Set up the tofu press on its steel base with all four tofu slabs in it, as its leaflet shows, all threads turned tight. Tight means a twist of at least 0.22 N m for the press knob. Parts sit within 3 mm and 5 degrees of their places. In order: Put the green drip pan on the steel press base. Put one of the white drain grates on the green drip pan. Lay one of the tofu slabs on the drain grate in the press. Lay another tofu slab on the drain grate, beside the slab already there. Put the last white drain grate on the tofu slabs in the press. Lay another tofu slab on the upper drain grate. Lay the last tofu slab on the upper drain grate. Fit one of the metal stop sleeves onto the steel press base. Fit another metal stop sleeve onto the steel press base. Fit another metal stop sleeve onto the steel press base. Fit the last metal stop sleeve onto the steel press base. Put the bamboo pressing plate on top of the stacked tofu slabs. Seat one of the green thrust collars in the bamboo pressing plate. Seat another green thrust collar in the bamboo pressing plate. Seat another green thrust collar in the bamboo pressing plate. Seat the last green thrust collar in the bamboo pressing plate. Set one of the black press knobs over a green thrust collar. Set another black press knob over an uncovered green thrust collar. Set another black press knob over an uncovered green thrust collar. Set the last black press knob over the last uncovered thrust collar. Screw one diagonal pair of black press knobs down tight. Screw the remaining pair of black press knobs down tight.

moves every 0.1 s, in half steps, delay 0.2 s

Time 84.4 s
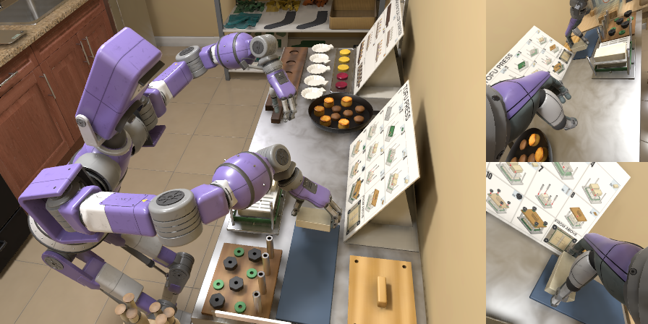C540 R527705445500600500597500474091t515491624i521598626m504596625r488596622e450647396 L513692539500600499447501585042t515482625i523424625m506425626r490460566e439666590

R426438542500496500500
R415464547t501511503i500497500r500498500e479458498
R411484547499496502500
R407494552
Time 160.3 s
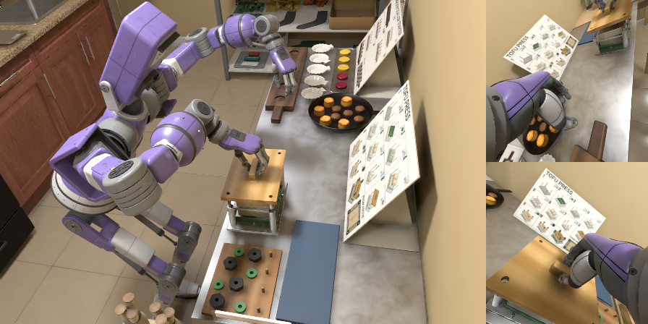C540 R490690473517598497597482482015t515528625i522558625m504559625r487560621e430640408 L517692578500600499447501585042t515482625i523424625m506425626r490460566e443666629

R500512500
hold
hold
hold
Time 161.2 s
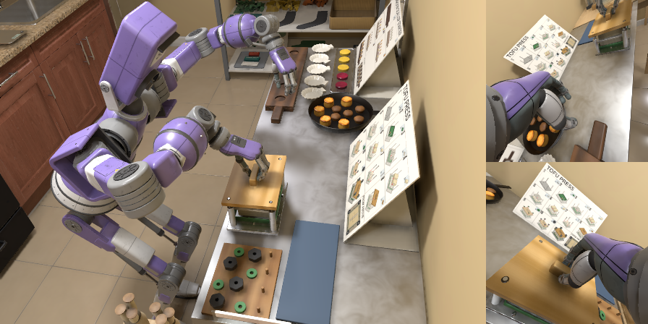C540 R490696473518598496597482481015t515528625i522558625m504559625r487560621e432643408 L517692578500600499447501585042t515482625i523424625m506425626r490460566e443666629

R497514501
hold
hold
R500500500499500502500
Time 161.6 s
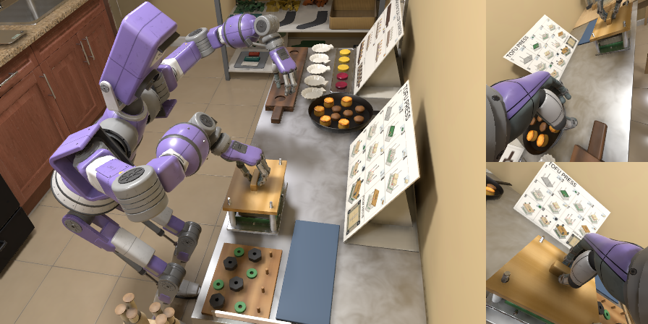C540 R490699473518598496597482482015t515528625i522558625m504559625r487560621e433645408 L517692578500600499447501585042t515482625i523424625m506425626r490460566e443666629

hold
hold
R500502500500502500500t500517495i499491497m500497499r501499500
Rt500506499i499497499m500499500r500499500
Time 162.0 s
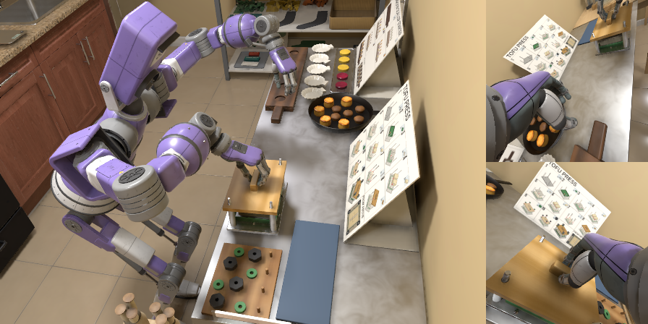C540 R490699473517598496597482482015t515528625i522558625m504559625r487560621e433645409 L517692578500600499447501585042t515482625i523424625m506425626r490460566e443666629

Rt500499500i500501500m500501500r500501500
R500502500500498500500t500499500i500501500m500501500
Rt500498500i501502500m500502500r500502500
Rt500498500i500502500m500503500r500503500
Rt500495500i500507500m500507500r500506500
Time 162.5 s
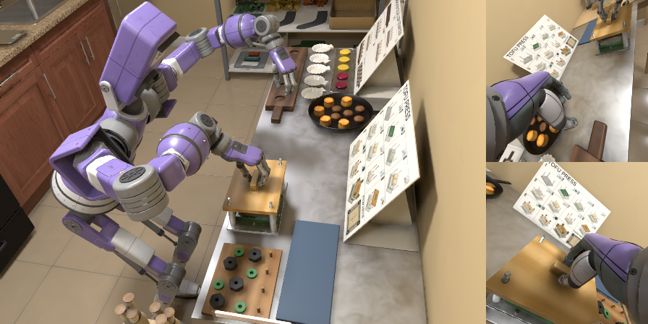C540 R490699473517598496597482481019t515526625i522560626m504561626r487561621e433645409 L517692578500600499447501585042t515482625i523424625m506425626r490460566e443666629

R500498500t500493500i500511500m500511500r500509500
R500482500t500494499i500509500r500509500
R500464500i499505500
R500458500t500501500e487474501
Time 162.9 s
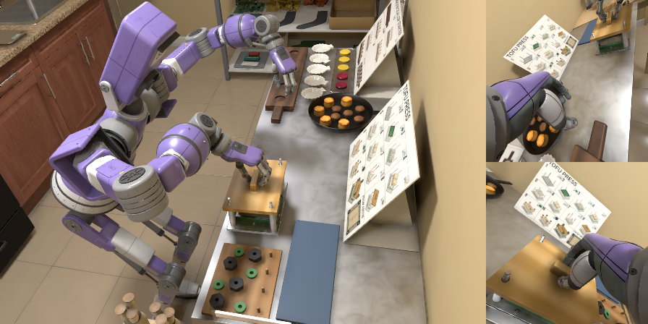C540 R490699473517598496597482482033t515521625i522569625m504570626r487569622e433645408 L517692578500600499447501585042t515482625i523424625m506425626r490460566e443666629

R500462500t500502500
R500476500
hold
hold
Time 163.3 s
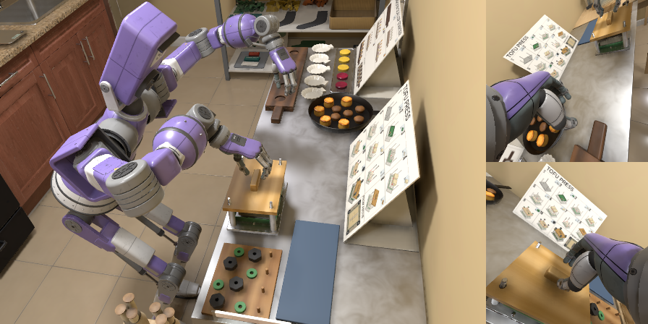C540 R490691473517598496597482482037t515521624i521572625m504573626r487573622e431640409 L517692578500600499447501585042t515482625i523424625m506425626r490460566e443666629

hold
Rt500499500i500502500m500499499
Rt500492502i499510502m500490495r500494498
Rt500481501i497519501m501475477r501481487
Rt500473499i495527499m501475462r502470468
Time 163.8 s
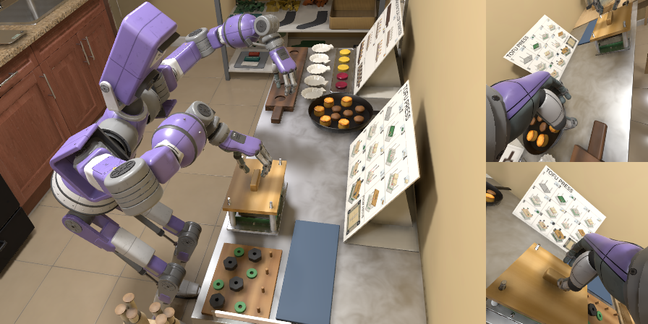C540 R490691473517598496597482482039t515519625i521575626m504570624r487572621e431640409 L517692578500600499447501585042t515482625i523424625m506425626r490460566e443666629

Rt500476497i495523496m502485462r502474454
Rm501495477r502489461
Rt500493498m501498490r501498479
Ri500504499m500499494r500500493
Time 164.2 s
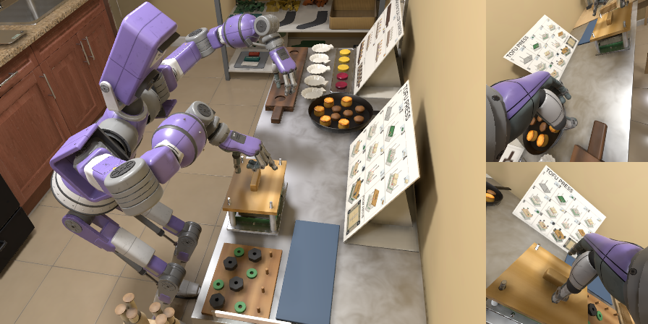C540 R490691473517598496597482482067t515490623i515602625m506544581r490539574e431640409 L517692578500600499447501585042t515482625i523424625m506425626r490460566e443666629

Rt500499500r500500497
Rm500500497
hold
hold
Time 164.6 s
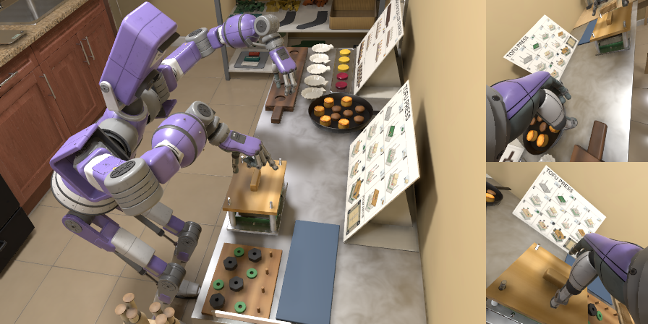C540 R490691473517598496597482482071t515488623i515604624m506543575r490540566e431640409 L517692578500600499447501585042t515482625i523424625m506425626r490460566e443666629

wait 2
R498496478500506500500t500509501i500495501
R494492455501510503500t500515501i500489501
R489494429502514505500t500514499i500488501e460530459
R487500413502518505500t500511494i500492499e453538456
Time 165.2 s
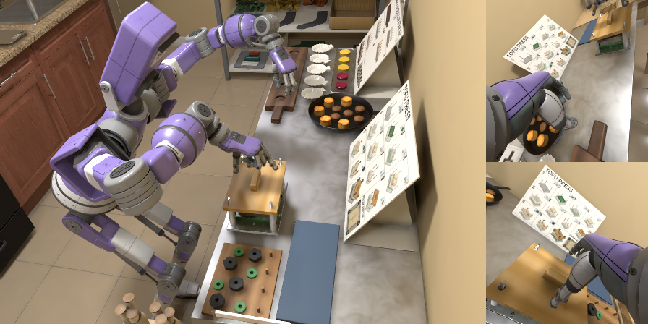C540 R490690470517598495596482479063t515493624i515600626m506543574r490540566e428641406 L517692578500600499447501585042t515482625i523424625m506425626r490460566e443666629

R486506404500522504500t500511487i500491490
R485506402500522504500t501511484i500489484
R485512400502522507500t501509488i501490484
R486520402502520507500i501491491
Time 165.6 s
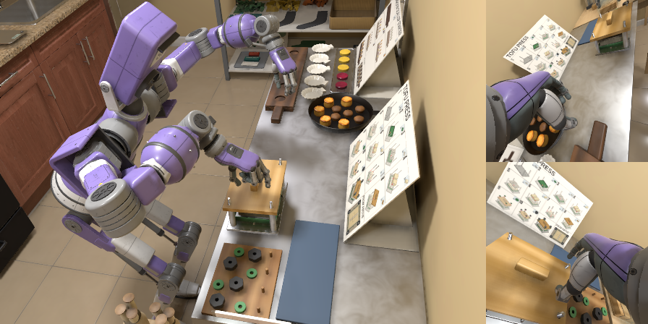C540 R487690452513599495593486466037t515511615i515584620m506543574r490540566e416648397 L517692578500600499447501585042t515482625i523424625m506425626r490460566e443666629

R486530404502520505500t500503498i501497497
R486536404502522505500t500504500i500497500
R484540408502520505500t500502500i500498499e443530480
R487540407502520505500t501505499i501494498m500500498r500500498e446528483
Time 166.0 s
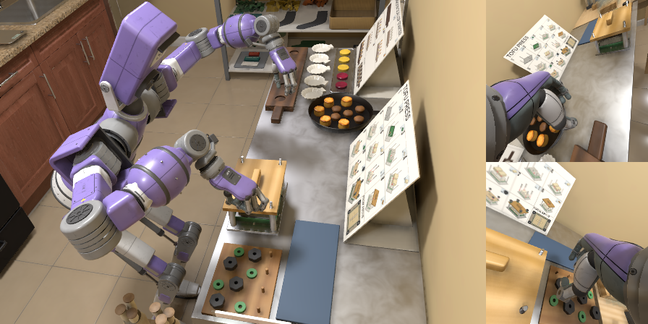C540 R484695432508600495588491453026t516518606i516575608m506543574r490540566e404656391 L517692578500600499447501585042t515482625i523424625m506425626r490460566e443666629

R487538407503520503500t500499500i500499500m500501500r500500501e450524489
R485540406503520503500t500502499i500496499m500500499r500500499
R485540406503520503500t500499501i500502501m500500501r500500501
R486538409502520505500
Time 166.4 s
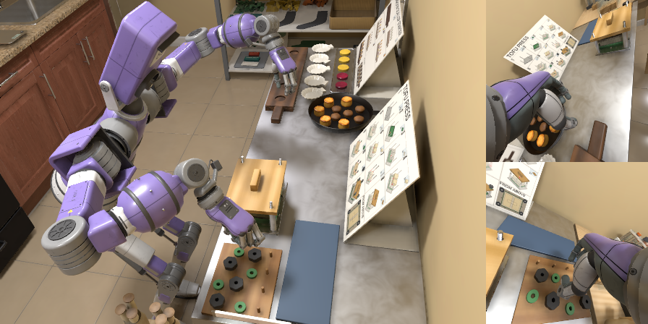C540 R481704412504600497580495440021t516521606i517571607m506544573r490540565e393662388 L517692578500600499447501585042t515482625i523424625m506425626r490460566e443667629

R487540411500520504500
R487540422501518503500
R490542443502512501500
R494536466502508501500
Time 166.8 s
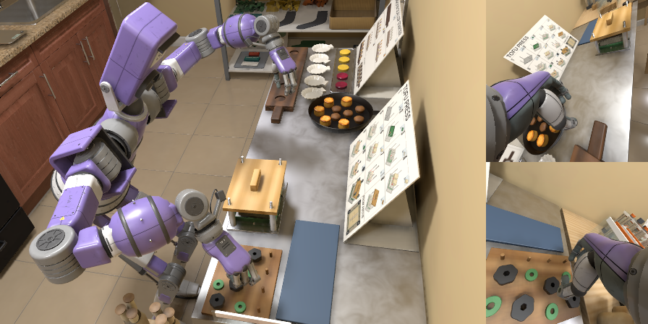C540 R478712394500600499571499429022t517521607i517573608m506543574r490540566e387666387 L517692578500600499447501585042t515482625i523424625m506425626r490460566e443667629

R498524484500504500500
hold
hold
hold
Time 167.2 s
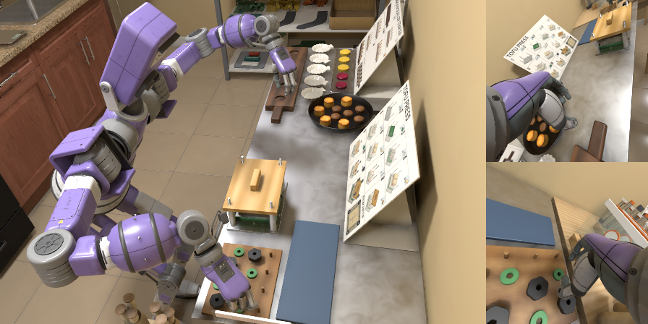C540 R477718387500600500567500426022t517521607i517573608m506543574r490540566e386667387 L517692578500600499447501585042t515482625i523424625m506425626r490460566e443667629

hold
R500520500
R498542499
R498550499
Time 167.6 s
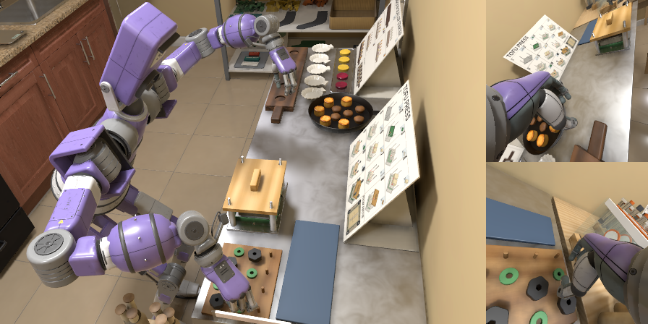C540 R477719387500600500567500426022t517521607i517573608m506543574r490540566e386668387 L517692578500600499447501585042t515482625i523424625m506425626r490460566e443667629

R500544500
R499528502
hold
hold
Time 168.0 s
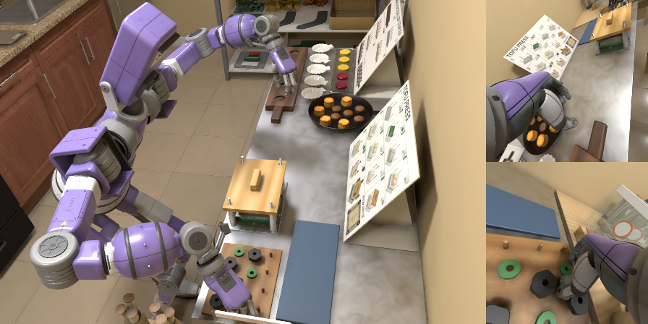C540 R476728387500600500567500426022t517521607i517573607m506543574r490540566e386669387 L517692578500600499447501585042t515482625i523424625m506425626r490460566e443667629

Rt500503499i500497500
R500502500t501505499i500495500
hold
Rt500503500i500496500
Ri500496501
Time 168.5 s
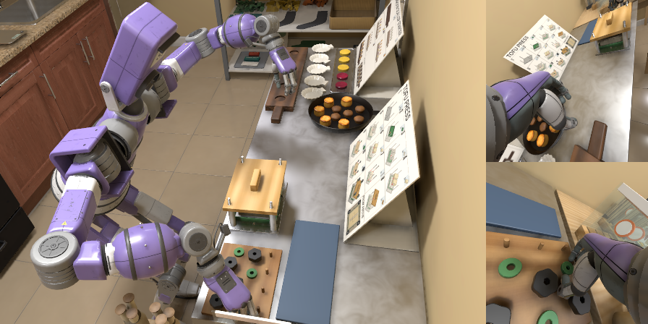C540 R476728387500600500567500426017t517524606i517569607m506543574r490540566e386669387 L517692578500600499447501585042t515482625i523424625m506425626r490460566e443667629

Rt500501501i500496501
Ri500500501
Rt500500499i500499499
Rt500502498i500497498m500500497r500500497
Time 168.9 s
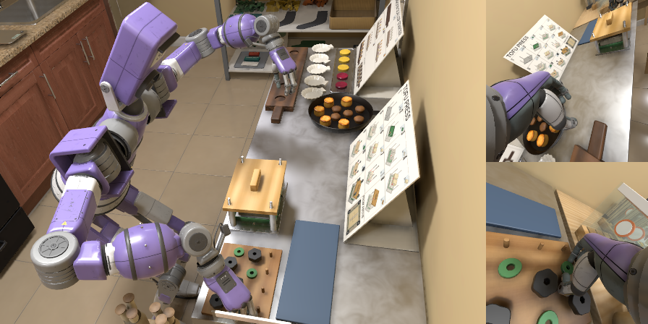C540 R476728387500600500567500426014t517526607i517566608m506543574r490540566e386669387 L517692578500600499447501585042t515482625i523424625m506425626r490460566e443667629

hold
Rt500503499i500496499m500500497r500500497
Rm500500497r500500497
Rm500500497
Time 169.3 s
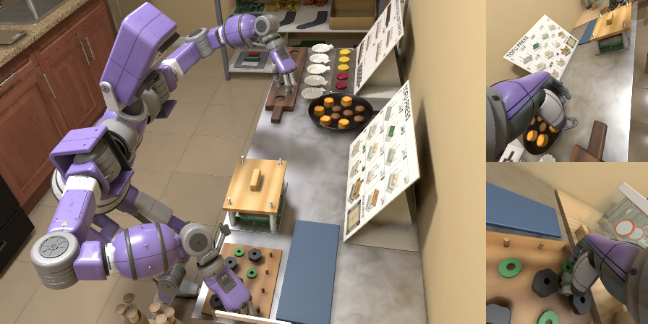C540 R476728387500600500567500426012t517527605i518566607m506543571r490540563e386669387 L517692578500600499447501585042t515482625i523424625m506425626r490460566e443667629

Rm500500497r500500497
Rm500500497r500501497
R500496500
R501474503t500502499m500501498
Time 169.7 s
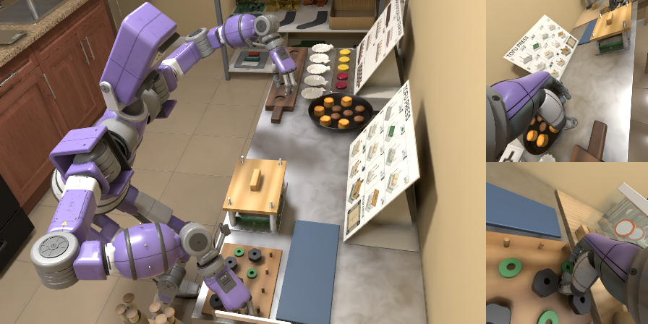C540 R476728387500600500567500426012t517528606i517566607m506544567r490541559e386669387 L517692578500600499447501585042t515482625i523424625m506425626r490460566e443667629

R506448513i501496499m500501498r500501499
R514434542500498500500e519478501
R522432571500496500500e540470503 Le497496501
R529442591500496500500e555468507
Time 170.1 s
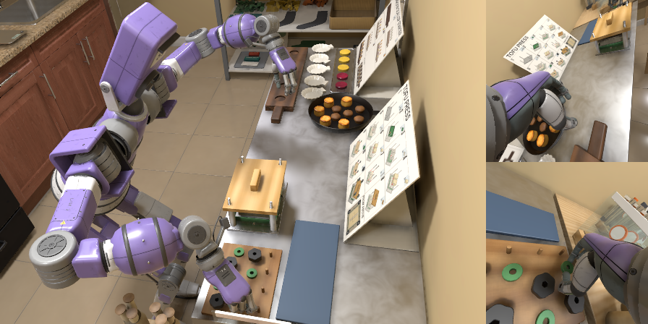C540 R477719391500600500567500426012t517528606i518566608m506545565r490542557e388667387 L517692578500600499447501585042t515482625i523424625m506425626r490460566e443666629

R531456598499496502500e568466512
R531458602499494502500
R531456602502494501500
R533458603502494501500
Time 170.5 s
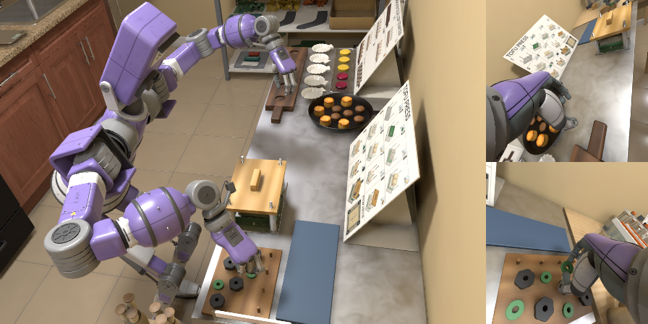C540 R484709411500600499570499429012t517528606i518566608m506545565r490542557e401660389 L517692578500600499447501585042t515482625i523424625m506425626r490460566e443667629

R533460603
R534460606500496500500
R534462606500494500500
R533470607500494500500e581462557
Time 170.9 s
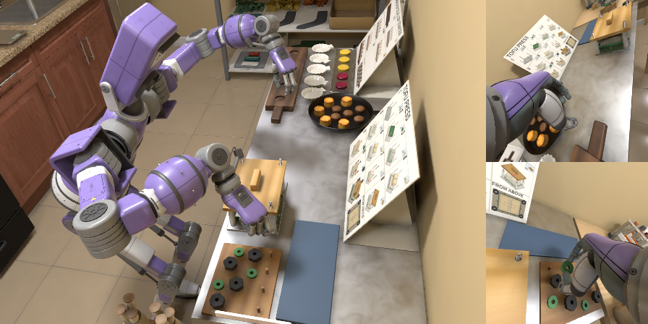C540 R490700432500600500572500431012t517528606i518566608m506545565r490542557e418652396 L517692578500600499447501585042t515482625i523424625m506425626r490460566e443667629

R533480609502494501500e580464565
R533488607502494501500e576472570
R535496610500494500500
R533500609500494500500
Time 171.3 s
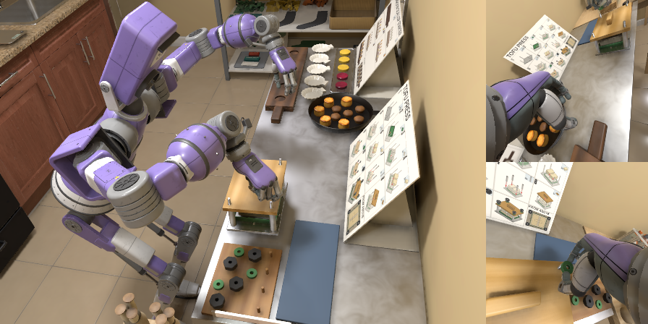C540 R497695455499600500575500434012t517528606i518566608m506545565r490542557e435645410 L517692578500600499447501585042t515482625i523424625m506425626r490460566e443667629

R535502610501494498500
R534502606501494498500
R530508600
R525518580500496500500
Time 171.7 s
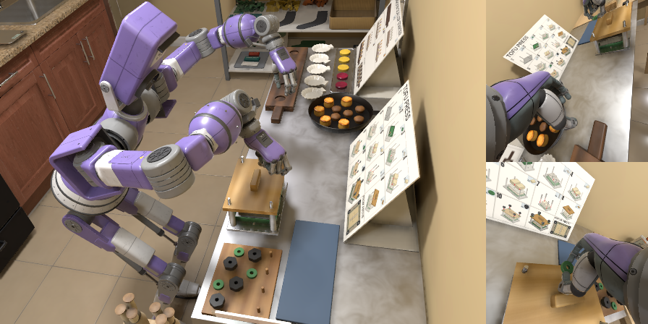C540 R504695478500600499578500437012t517528606i518566608m506545565r490542557e449644427 L517692578500600499447501585042t515482625i523424625m506425626r490460566e443667629

R518524554
R508516524
R502506507
hold
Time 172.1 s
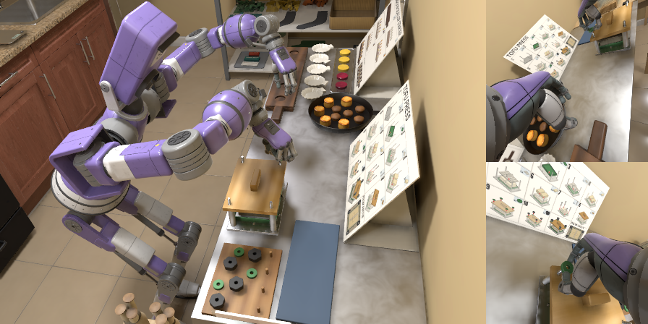C540 R508699490499600499579500438012t517528606i518566608m506545565r490542557e455646438 L517692578500600499447501585042t515482625i523424625m506425626r490460566e443667629

hold
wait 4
R498504499
R496508499
R496512499
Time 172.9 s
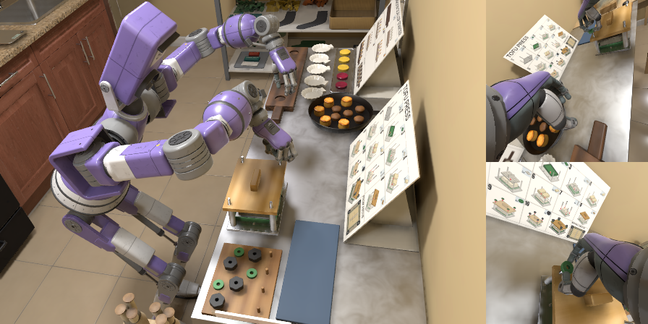C540 R508699490500600499579500438012t517528606i518566608m506545565r490542557e455646438 L517692578500600499447501585042t515482625i523424625m506425626r490460566e443667629

R498512499503498499500
hold
R500502500500500500500
hold
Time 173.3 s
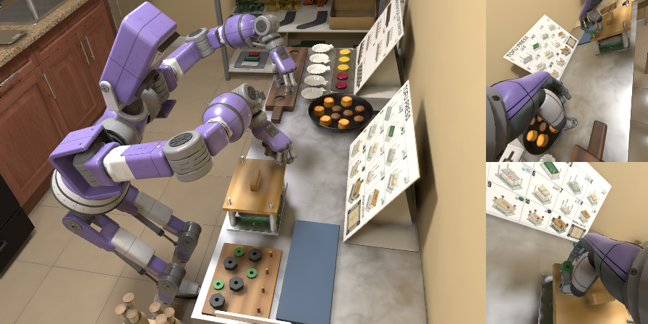C540 R508702490500600500579500439012t517528606i518566608m506545565r490542557e455647437 L517692578500600499447501585042t515482625i523424625m506425626r490460566e443667629

hold
R500510500
R500518500
R500520500
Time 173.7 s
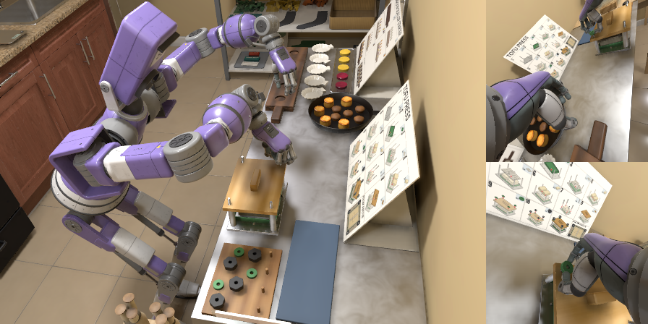C540 R508702490500600500579500439012t517528606i518566608m506545565r490542557e455647437 L517692578500600499447501585042t515482625i523424625m506425626r490460566e443667629

R500516500
hold
hold
hold
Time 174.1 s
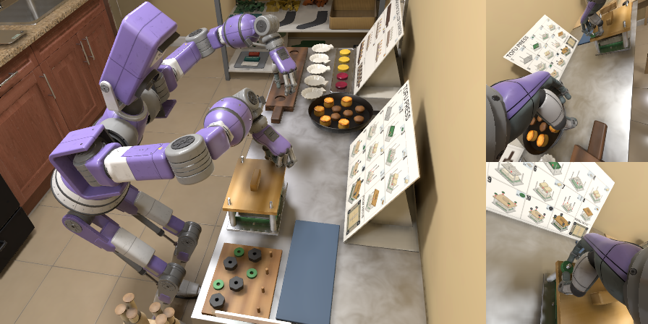C540 R508705490500600500579500439012t517528606i518566608m506545565r490542557e455649437 L517692578500600499447501585042t515482625i523424625m506425626r490460566e443667629

Rt500501500i500497499
R500500500500502500500t500499500i500499500
Ri500501500
R500500500500500500500t500498500i500502500
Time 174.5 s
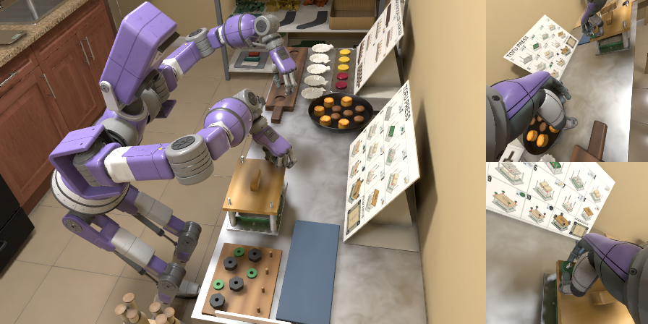C540 R508705490500600500579500438013t518527606i518566608m506545565r490542557e455649437 L517692578500600499447501585042t515482625i523424625m506425626r490460566e443667629

Rt500498500i500503500
Rt500497500i500503500
R500488500t499494501i499506500m500499504r500499503
R499474497t499498500i499503500m500499505r500499505
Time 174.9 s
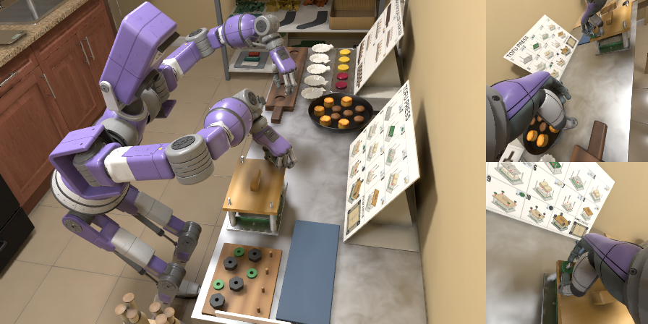C540 R508705490500600500579500438017t518525606i518569608m506545565r490542557e455649437 L517692578500600499447501585042t515482625i523424625m506425626r490460566e443667629

R495460485t499498500i499502500m500500506r500499505
R491458469497502501500m500500505r500499505
R481468439496506505500m500500504e472476461
R474482413493508506500
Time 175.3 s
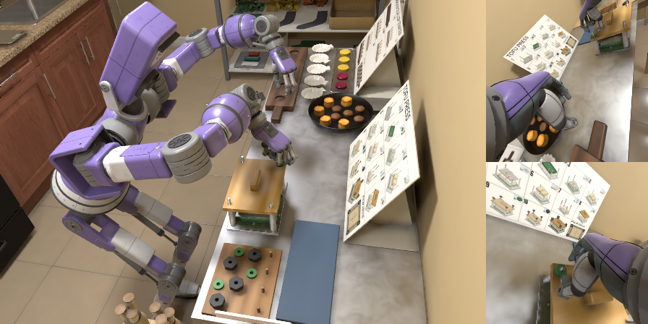C540 R507698487500600499578500438022t516521606i517572608m506544571r490541563e453645435 L517692578500600499447501585042t515482625i523424625m506425626r490460566e443667629

R471492399493510508500r500500501
R469496391493510508500m500500501r500500501
R467498391493510508500
R468502393491510507500
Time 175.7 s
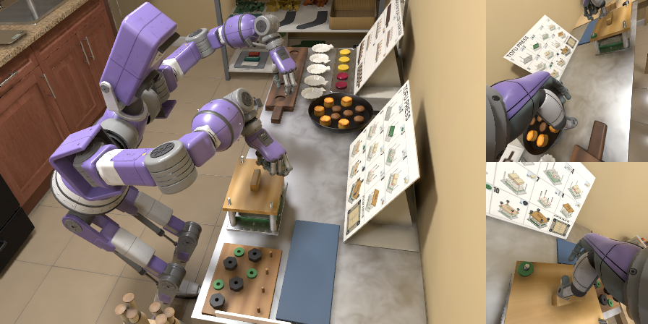C540 R501696467495600495574500433022t516521606i517572608m506544574r490540565e445643422 L517692578500600499447501585042t515482625i523424625m506425626r490460566e443667629

R470512396491510507500
R471522399493510508500e449510448
R470534400493510508500
R471542403493510508500
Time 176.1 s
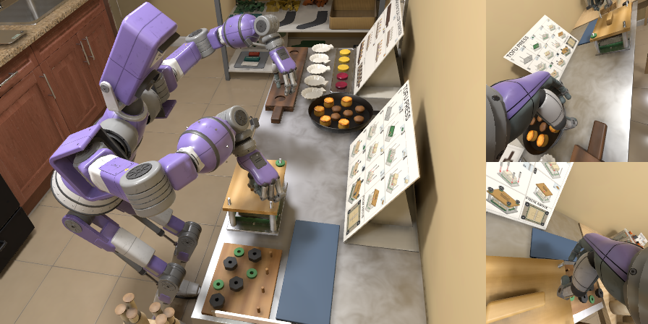C540 R494698445490599490569500428022t516521606i517572608m506544574r490540566e434646409 L517692578500600499447501585042t515482625i523424625m506425626r490460566e443667629

R470554405493510508500
R473556408493510506500
R475556415495508507500
R477554422495508507500
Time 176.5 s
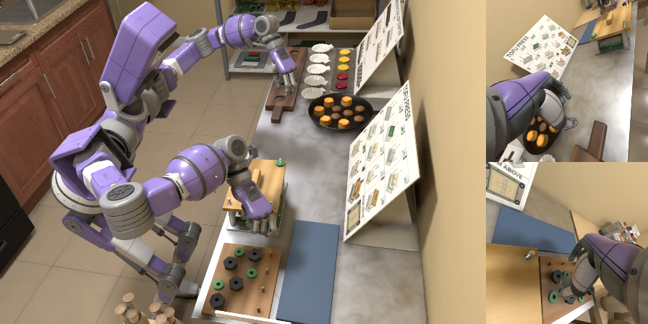C540 R488708425484598486564500423022t516521606i517572608m506544574r490540566e424652400 L517692578500600499447501585042t515482625i523424625m506425626r490460566e443667629

R481544439496506505500
R487530456
R494516476497502501500
hold
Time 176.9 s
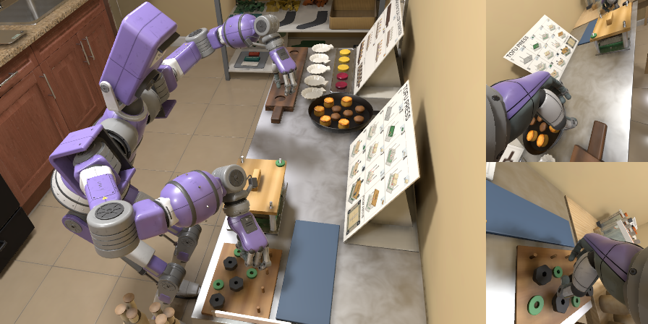C540 R483717411480597485561501421022t516521606i517572608m506544574r490540566e417657395 L517692578500600499447501585042t515482625i523424625m506425626r490460566e443667629

hold
hold
hold
R498520499
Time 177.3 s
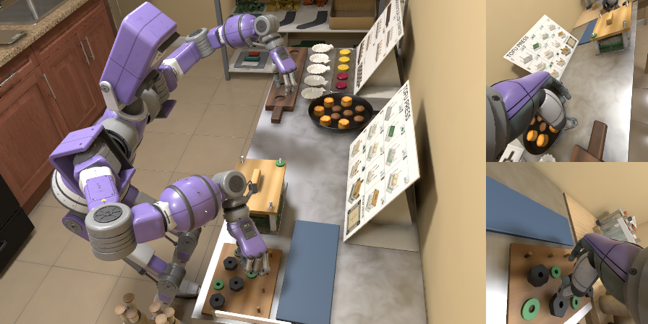C540 R483718410479597484560500420022t516521606i517572608m506544574r490540566e417658395 L517692578500600499447501585042t515482625i523424625m506425626r490460566e443667629

R497540501e503510499
R497548501e504512500
R500542500e506514500
R500528500e503512499
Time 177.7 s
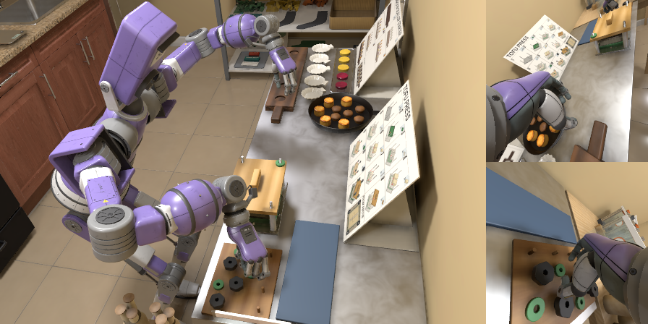C540 R483724410479597484561500420022t516521606i517572608m506544574r490540566e418659395 L517692578500600499447501585042t515482625i523424625m506425626r490460566e443667629

Re502502501
hold
Rt500503500i500497500
Rt501505500i501495500
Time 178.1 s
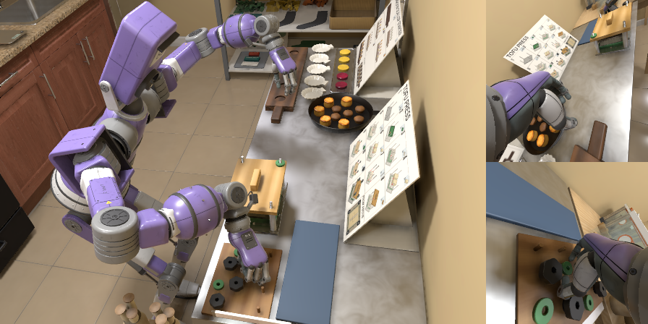C540 R483728410479597484560500420022t516521606i517573607m506544574r490540566e418661395 L517692578500600499447501585042t515482625i523424625m506425626r490460566e443667629

hold
Ri501496501
Rt500502500i500496501
Ri500496501
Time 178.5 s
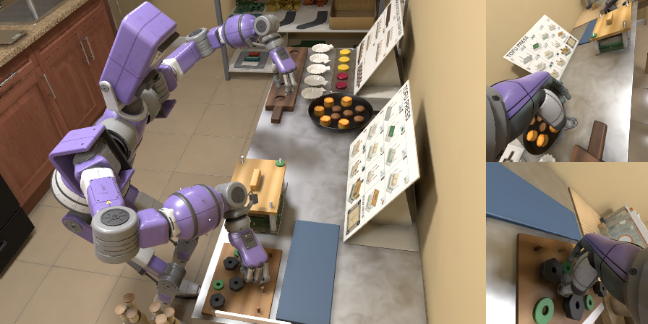C540 R483728410479597484560500420015t517526606i518568607m506544574r490540566e418661395 L517692578500600499447501585042t515482625i523424625m506425626r490460566e443667629

Rt500499500i500499500
R498502499500500500500t500501499i500498499m500500499r500500499
Rt500503498i500497498m500500497r500500497
hold
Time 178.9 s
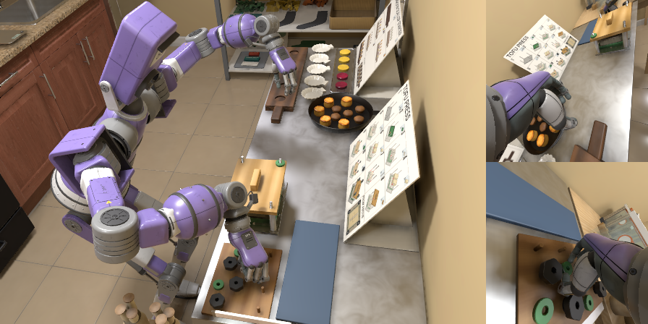C540 R483728410479597484560500420014t517525607i517566608m506544574r490540566e418661395 L517692578500600499447501585042t515482625i523424625m506425626r490460566e443667629

Rt500503499i500496499m500500497r500500497
Rt500501500i500497500m500500497r500500497
Rm500500497
Rr500501498
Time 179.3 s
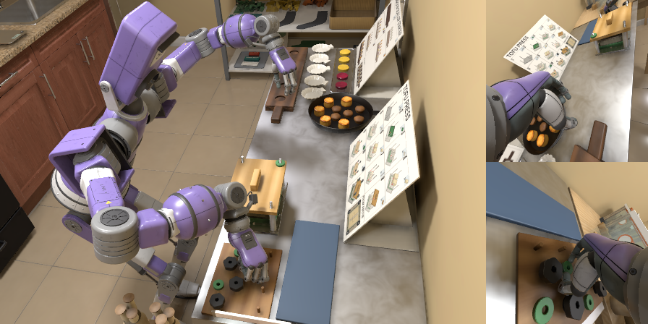C540 R483728410479597484560500420012t517527606i517565607m506544570r490540562e418661395 L517692578500600499447501585042t515482625i523424625m506425626r490460566e443667629

R500502500
R500498500r500501500
R500478504
R500452511
R498432533500496500500
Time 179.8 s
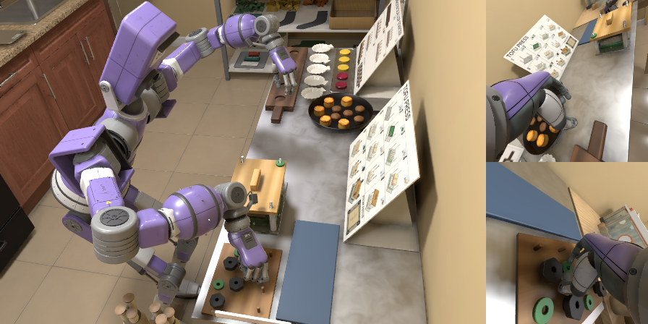C540 R483727410479597484560500420012t517527606i517565608m506544568r490541560e418660395 L517692578500600499447501585042t515482625i523424625m506425626r490460566e443667629

R497428557500494500500
R496430576500494500500
R497434585500494500500e536458529
R496438587499492502500e541454537
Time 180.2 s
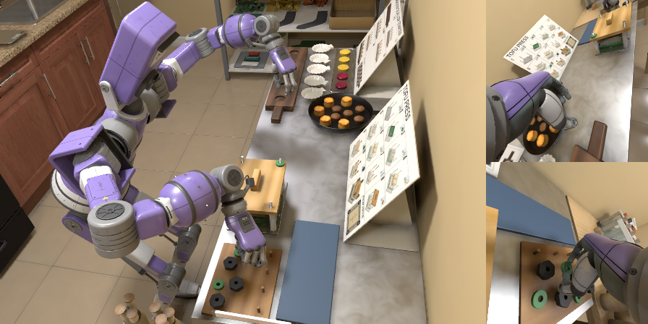C540 R482713419481597484563499422012t517527606i517565608m506544568r490541560e421654397 L517692578500600499447501585042t515482625i523424625m506425626r490460566e443667629

R497440591499492502500t500502499m500500499
R495448595500492500500i501496498r500500499
R495462597502492501500t500503499i501495498m500501498r500501498
R496474604502490501500e547450566
